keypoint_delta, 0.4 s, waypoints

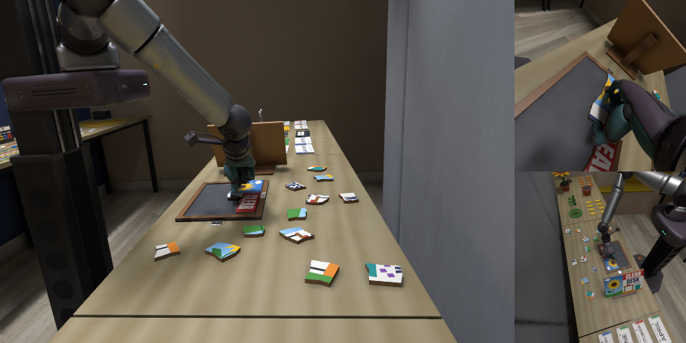R -81 307 865, -4 100 0, -1 0 100, 31, tips 16 15 108, 16 78 108, 6 44 73, -10 40 64, -22 40 58. Base. Camera 319, -2 27 96, 100 7 0

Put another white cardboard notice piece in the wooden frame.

R510486503496500506504500497t500502500i500498500m500500501r500500501l501499502 B500500500
